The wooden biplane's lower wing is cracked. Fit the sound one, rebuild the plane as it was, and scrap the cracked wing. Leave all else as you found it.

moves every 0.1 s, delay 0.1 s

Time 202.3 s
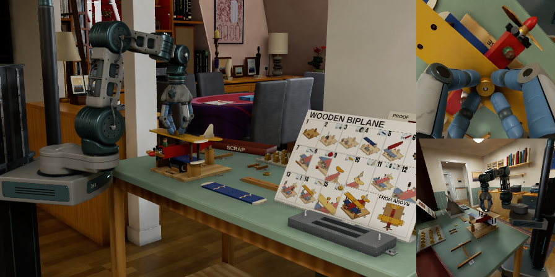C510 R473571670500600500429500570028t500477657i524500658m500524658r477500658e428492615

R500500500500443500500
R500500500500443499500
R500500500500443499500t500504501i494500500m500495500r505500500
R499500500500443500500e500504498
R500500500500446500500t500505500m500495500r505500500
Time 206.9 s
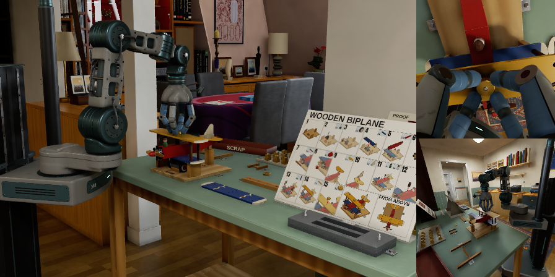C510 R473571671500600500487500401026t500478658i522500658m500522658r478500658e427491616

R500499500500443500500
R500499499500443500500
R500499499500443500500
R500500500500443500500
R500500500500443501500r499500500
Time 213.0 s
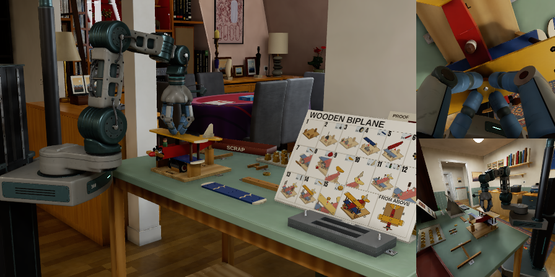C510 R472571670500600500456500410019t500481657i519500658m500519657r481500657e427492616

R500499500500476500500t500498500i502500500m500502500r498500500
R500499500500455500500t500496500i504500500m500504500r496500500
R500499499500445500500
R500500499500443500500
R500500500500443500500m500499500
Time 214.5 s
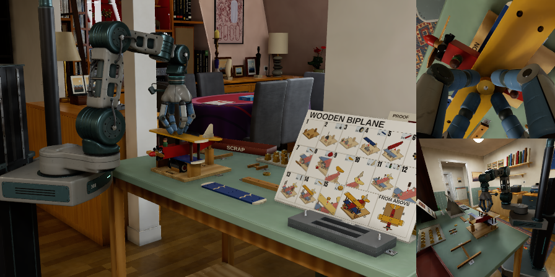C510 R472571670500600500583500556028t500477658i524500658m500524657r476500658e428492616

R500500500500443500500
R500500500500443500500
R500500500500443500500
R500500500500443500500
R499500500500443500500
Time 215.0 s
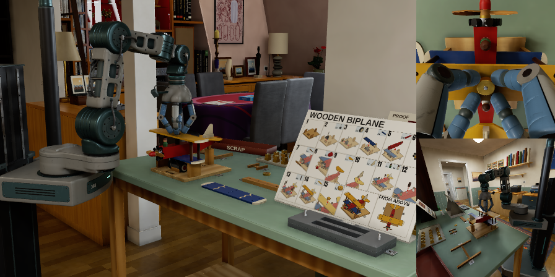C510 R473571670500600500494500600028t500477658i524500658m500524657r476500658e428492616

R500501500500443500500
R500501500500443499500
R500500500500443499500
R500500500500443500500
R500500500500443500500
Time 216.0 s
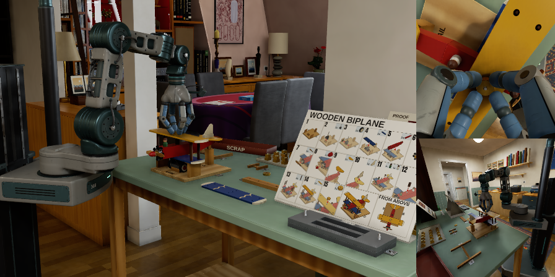C510 R473571671500600500415500447021t500480658i520500658m500520658r480500658e428492615

Rt500508496i489500494m500490495r512500494
Rt500512495i484500492m500486492r517500492
Ri484500492m500485492r516500492
Rt500510495
Rm500486493
R500500499500512500500
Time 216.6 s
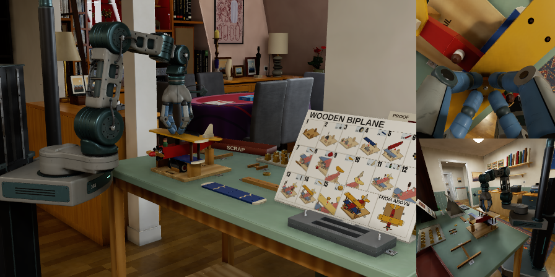C510 R473571671500600500421500439018t500482657i519500657m500518657r482500657e428492615

R500500499500534500500
R500500500500551500500
R500501500500557500500
R500501500500558500500e501502499
R500500500500557500500
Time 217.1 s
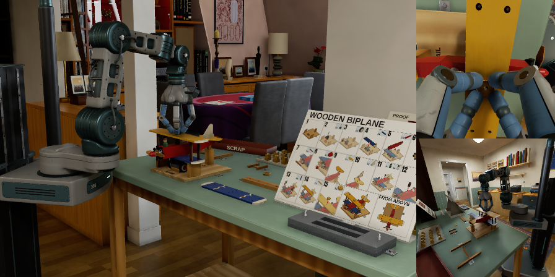C510 R473571671500600500400500508018t500482657i519500657m500518657r482500657e428492615

R500500499500557500500
R500501500500557500500
R500501500500557500500
R500501500500557500500
R500501500500558501500
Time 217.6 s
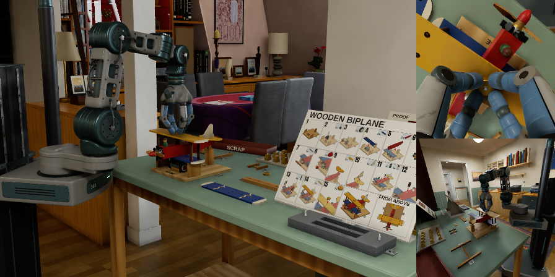C510 R473571670501600500456500590017t500482657i518500657m500518657r482500657e428492615

R500500500500558501500
R500500500500557500500
R500501500500557500500t500508496m500487493
R500501500500557500500t500504499i491500496m500493497r509500496
R500503500500557500500i496500498m500497499r505500498
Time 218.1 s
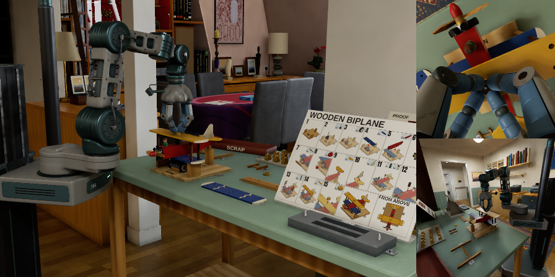C510 R473571670500600500556500583007t500487654i513500655m500513654r487500655e428492616

R500504499500557500500i498500499r503500499
R500504499500557500500t500501500i496500498m500497499r505500498e502502498
R500504500500557501500t500502499i495500497m500496498r506500497
R500504499500558500500i494500497m500495497r507500496
R500504500500558500500t500503498i493500496m500494496r508500495
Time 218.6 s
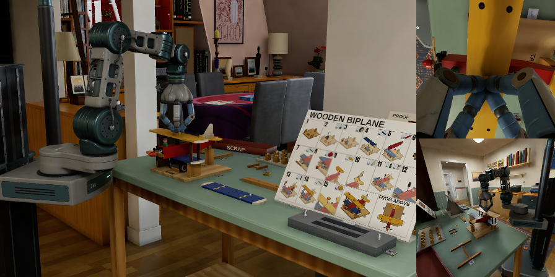C510 R473570670500600500600500495007t500487655i513500655m500513654r487500655e428492616

R500504500500558500500t500504498i492500495m500492496r509500495
R500504500500557500500
R500504500500558500500
R500504500500550500500
R500504500500535500500
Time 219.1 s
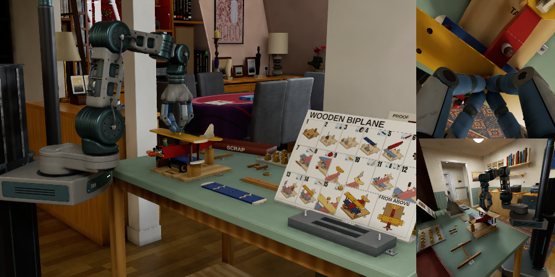C510 R472570670500600500555500416008t500487655i514500655m500513655r487500655e428492616

R500504500500524500500
R500504500500520500500
R500500500500495500500
hold
Ri491500496
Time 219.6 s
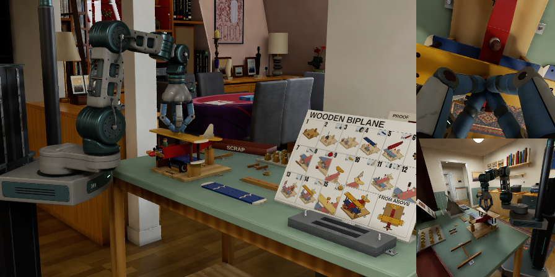C510 R472570670500600500521500402006t500487654i513500654m500513654r488500654e428492616

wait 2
Ri492500496m500493496r508500496
Rt500498500i498500499m500499499r501500499
Rt500491502i508500502m500509502r491500502
Rt500487503i513500503m500514503r486500503
Rt500489503i515500503
hold
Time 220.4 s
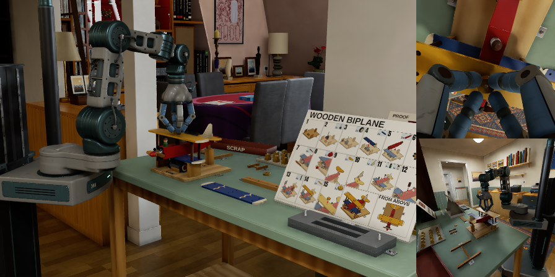C510 R472570670500600500527500404025t500477657i521500656m500521656r479500656e428492615

Ri504500501
Rt500499500
R500498500i499500500r499500500
R500491500
R502481498
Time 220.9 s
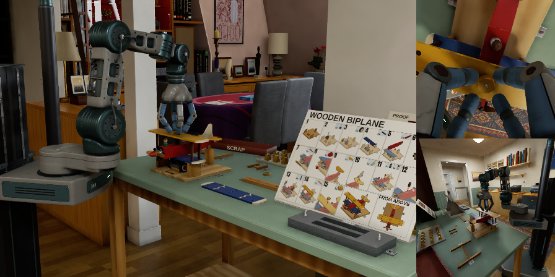C510 R472570670500600500527500404034t500474658i527500658m500526657r474500657e428492615

R507472493
R514471484500501500500t500492500i508500500m500508500r492500500
R523482472500504500500t500480500i520500500m500520500r480500500
R531496463500507500500t500471500i530500500m500530500r470500500
R535506459499508500500t500477500i524500500
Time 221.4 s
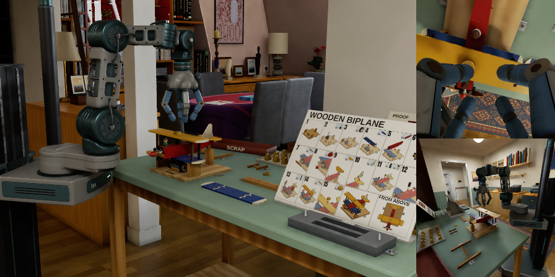C510 R478559664500600501525501403049t500465658i534500658m500533658r467500658e427491613

R535509458499508500500
R535510458500507500500
R535511458500507499500
R534515459500508499500
R532520461499507499500
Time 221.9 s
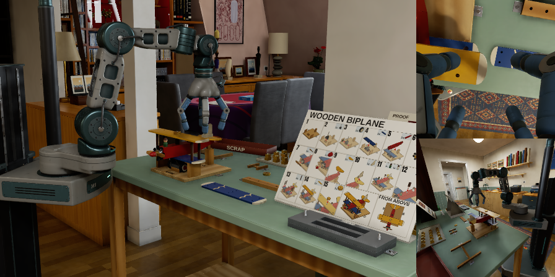C510 R499564640500600501510501401095t500443658i557500658m500557657r443500658e433493609

R531527464499506499500
R529532466500505500500
R526538470500504500500
R522540473500504499500e522514492
R517537479499504499500e518513493
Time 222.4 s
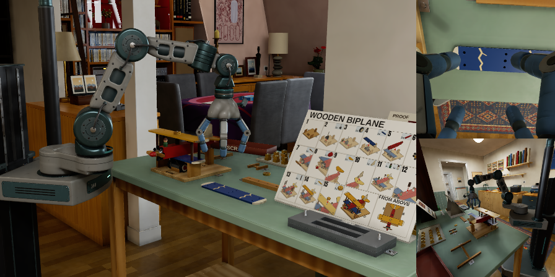C510 R514580622499600500500500400096t500443658i557500658m500557657r443500657e445497607

R513530484499504499500
R509522492
R505516495500501499500
R502513497
R502513497
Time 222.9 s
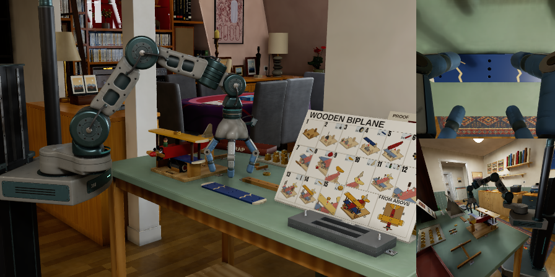C510 R519593616499600500496500400096t500443658i557500658m500557657r443500657e453503605

R502513498
R502513498
R501513498
R501513499
R500512500
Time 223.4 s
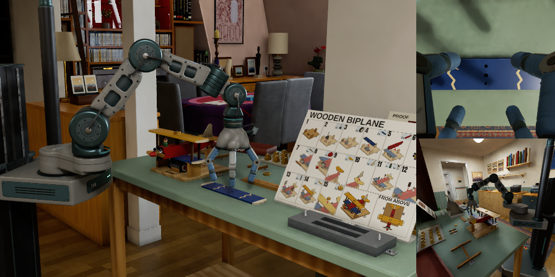C510 R520600615500600500496500400096t500443658i557500658m500557657r443500657e455505604

R499510500
R500505500
R500501500
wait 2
R500505500t500501500i499500500m500499500r501500500
R500509500t500504499i494500499m500494499r506500499
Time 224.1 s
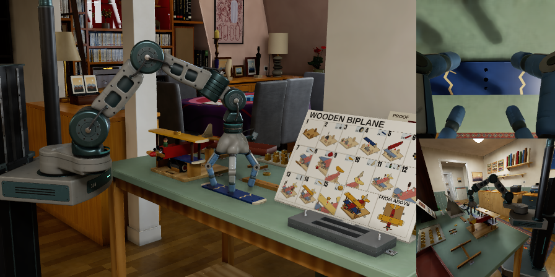C510 R520603615500600500496500400096t500443658i557500658m500557657r443500657e456506605

R500511500t500504500i496500500m500496500r504500500
R499511500t500503500i495500500m500495500r505500500
R499508500t500501500i499500500m500500501r501500500
R500504500
Rm500501500
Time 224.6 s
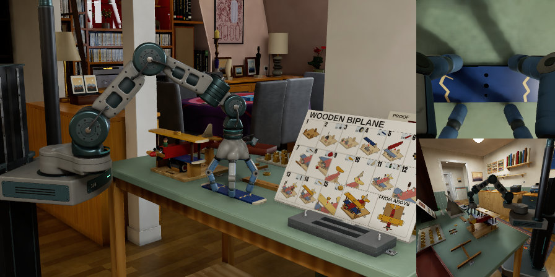C510 R520608615500600500496500400087t500447657i552500657m500552657r448500657e458507605

hold
Rt500505500i495500500m500495500r505500500
hold
Rt500505500i495500500m500495500
Rt500505500i501500500m500499500r505500500
Rt500505500m500501500r505500500
Rt500505500
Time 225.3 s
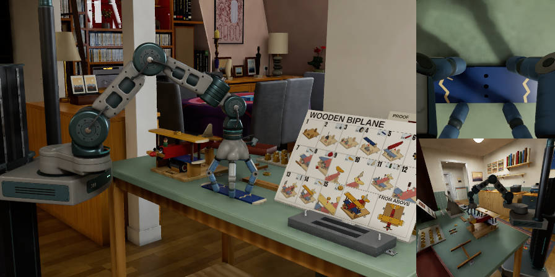C510 R520608615500600500496500400078t500453657i551500657m500550658r452500657e458507605

Rt500505500r505500500
Rt500505500r505500500
Rt500501500i499500500m500499500r501500500
Rt500504499i493500499m500493499r506500499
Rt500508498i488500498m500487498r512500497
Rt500510497i485500497m500485497r515500496
Ri489500498
hold
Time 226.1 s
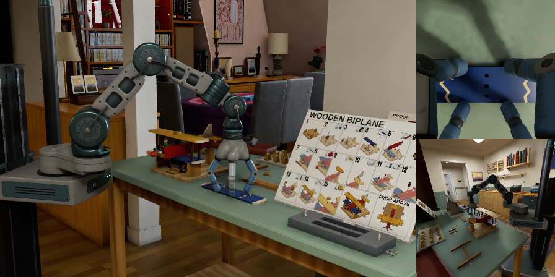C510 R520608615500600500496500400072t500455657i546500657m500546657r454500657e458507605

hold
R500494499
R500484499
R500466500
R500453500
R500446500
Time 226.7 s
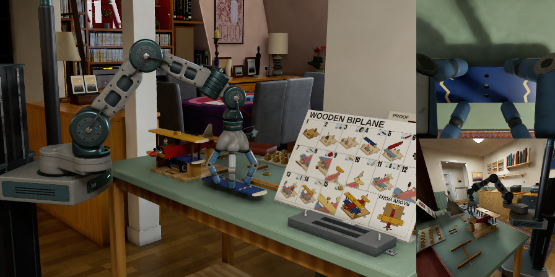C510 R520598615500600500496500400071t500455657i546500657m500546657r454500657e456505605

R500445500
R501445501e489493500
R501447503e493497500
R501459510501499499500e496497502
R502473521503498498500e498496504
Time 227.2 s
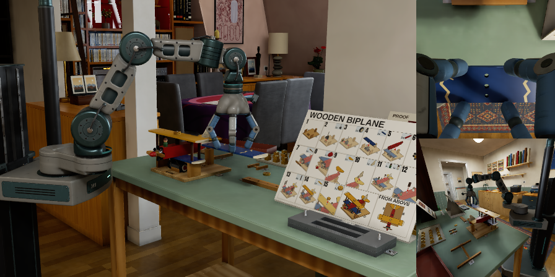C510 R520573615500600500496500400071t500455657i546500657m500546657r454500657e449500604

R504486536506497497500
R505493547507497495500
R505496553508496494500
R504496555509496494500
R505496555509496494500
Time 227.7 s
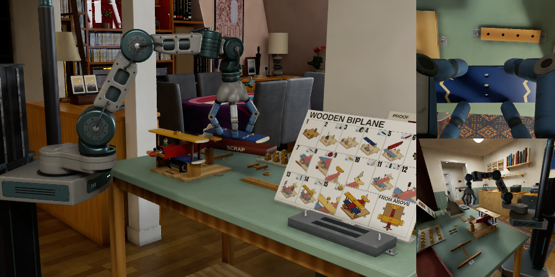C510 R522564638508599511502511401071t500455657i546500657m500546657r454500657e448498609

R505496555509496494500
R505496556508496493500
R505496555508496493500
R505496555509496493500
R505496555509496493500
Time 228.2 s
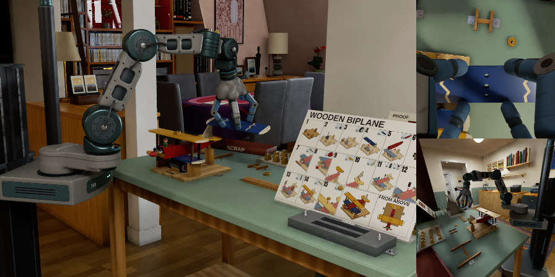C510 R525562667518595526511524404071t500455657i546500657m500546657r454500657e449498617

R505497555508496492500e503505516
R505498555508496492500
R506501554508496491500
R506504555508496491500
R505507555507497493500
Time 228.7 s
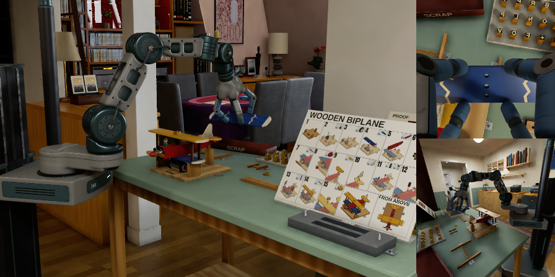C510 R528561696528587541522536409071t500455657i546500657m500546657r454500657e451500627

R505510554504499496500
R506513554502500498500
R506516554
R506519552
R506522551
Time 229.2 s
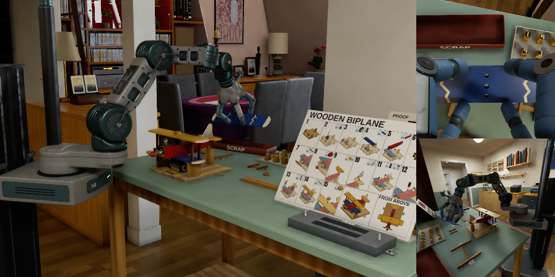C510 R530567722531583546525539412071t500455657i546500657m500546657r454500657e457506644

R506524550
R506525550
R506525549
R505526549
R505525549
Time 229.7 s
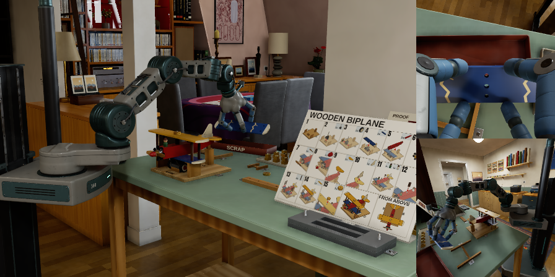C510 R532580751530584546525539412071t500455657i546500657m500546657r454500657e463519667

R506523546
R505518535
R503512522
R502504509
R501501503
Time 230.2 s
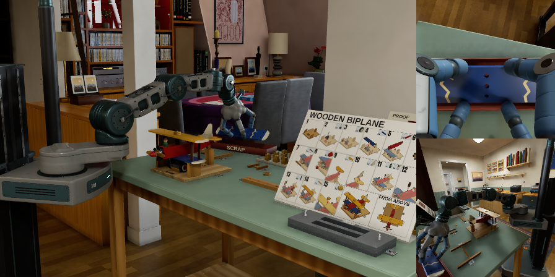C510 R534590769531583546525539412071t500455657i546500657m500546657r454500657e465536686

hold
hold
hold
R503503502
R505508505500501499500
R503513505
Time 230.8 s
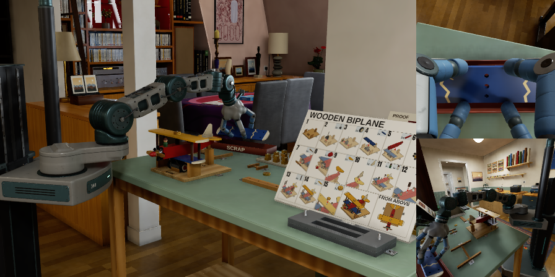C510 R535590770531583546525539412071t500455657i546500657m500546657r454500657e465537687

R501514502
R501513498
R500512499
R499509501
R500506500
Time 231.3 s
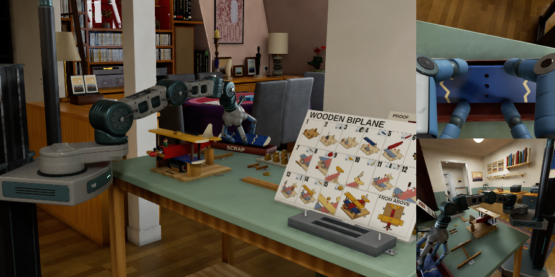C510 R535597771532583546525539411071t500455657i546500657m500546657r454500657e465541689

hold
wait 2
R500500500i490500498
Rt500506499i494500499m500493499r510500498
Rt500498500i502500500m500502500r500500499
Rt500492500i507500500m500507500r493500500
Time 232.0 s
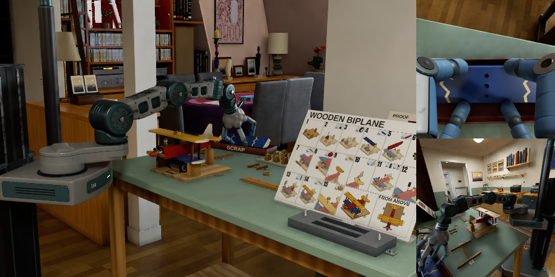C510 R536599771532583546525539411071t500455657i546500657m500546657r454500657e465541689

Rt500491500i508500500m500509500r492500500
Rm500507500
Rr497500500
hold
R499499499
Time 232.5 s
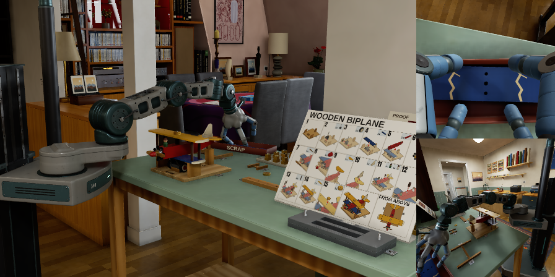C510 R535599771532583546525539411088t500446657i553500657m500553657r447500657e465541689

R497494496e501496494
R495487493e499488489
R492479488
R488474485500500501500
R484468483497500503500
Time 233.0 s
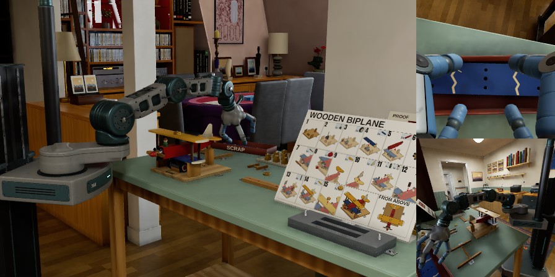C510 R534594768533583546525539411088t500446657i553500657m500554657r447500657e465536685

R482465481494500505500
R478463480492500506500
R476461478491500506500
R475460477491500506500
R477463479492500506500
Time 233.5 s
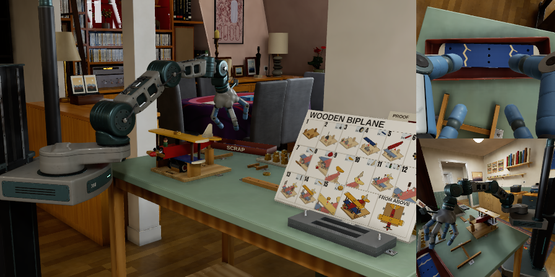C510 R524576758527589538522532408089t500446657i553500657m500554657r447500657e460522678

R483472484493500505500
R489482489495500504500
R494492495
hold
hold
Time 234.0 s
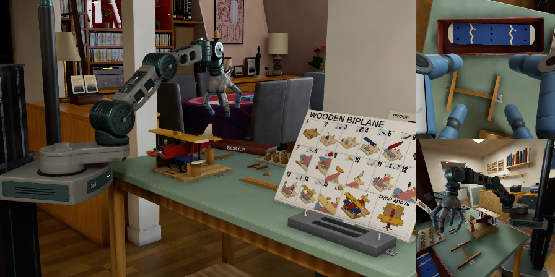C510 R516563751520593529520525405089t500446657i553500657m500554657r447500657e457516677

hold
hold
hold
hold
hold
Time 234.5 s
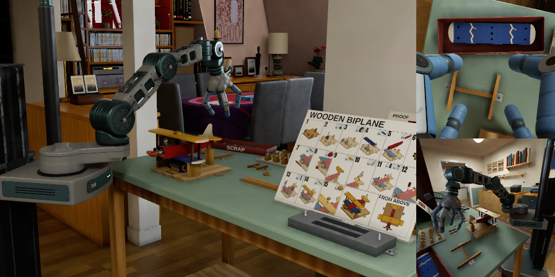C510 R516563750520594529520525405089t500446657i553500657m500554657r447500657e457516677

hold
hold
hold
hold
hold
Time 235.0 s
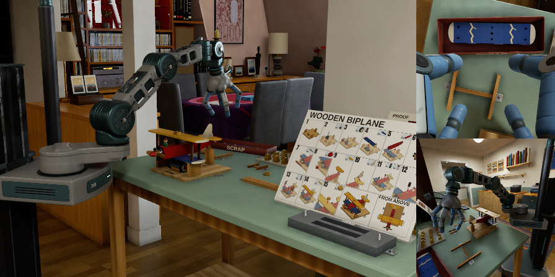C510 R516563750520594529520525405089t500446657i553500657m500554657r447500657e457516678

done
